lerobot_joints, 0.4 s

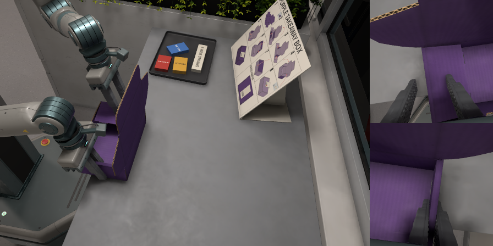R joints -4 -3 -7 110 -6 -91 6, 470 -173 818, 27 0 -96, -1 -100 0, 9. L joints 12 9 -43 113 7 -103 46, 469 42 888, 26 -4 -97, -1 -100 4, 55. Torso joints 919. Base. Camera 721 -516 1565, -4 61 -79, 99 16 7
{"right_j1.pos": -4.4, "right_j2.pos": -3.4, "right_j3.pos": -7.5, "right_j4.pos": 110.0, "right_j5.pos": -6.0, "right_j6.pos": -90.6, "right_j7.pos": 6.2, "right_grip.pos": 7, "left_j1.pos": 12.5, "left_j2.pos": 9.3, "left_j3.pos": -43.2, "left_j4.pos": 113.2, "left_j5.pos": 6.9, "left_j6.pos": -103.2, "left_j7.pos": 45.7, "left_grip.pos": 43, "t1.pos": 919.5, "forward.pos": 0.0, "left.pos": 0.0, "turn_left.pos": 0.0}

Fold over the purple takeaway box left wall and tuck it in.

{"right_j1.pos": -4.5, "right_j2.pos": -3.5, "right_j3.pos": -7.4, "right_j4.pos": 109.2, "right_j5.pos": -5.9, "right_j6.pos": -90.0, "right_j7.pos": 6.4, "right_grip.pos": 6, "left_j1.pos": 12.0, "left_j2.pos": 7.8, "left_j3.pos": -45.7, "left_j4.pos": 106.4, "left_j5.pos": 3.5, "left_j6.pos": -98.6, "left_j7.pos": 46.2, "left_grip.pos": 40, "t1.pos": 919.0, "forward.pos": -0.1, "left.pos": 0.0, "turn_left.pos": 0.0}
